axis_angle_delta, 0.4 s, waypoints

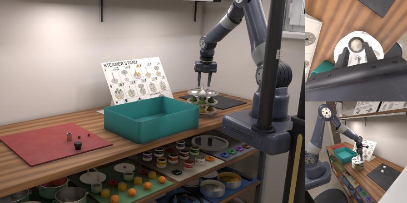R 539 -15 157, 15 -8 -98, -48 -88 -1, 41. Base. Camera -952 1121 543, 85 -47 -26, -48 -88 3

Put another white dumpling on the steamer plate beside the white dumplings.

position: 6.3 -5.2 0.3; rotation: -0.01 0.03 1.00 3.7
base: 0.0 0.0 0.0
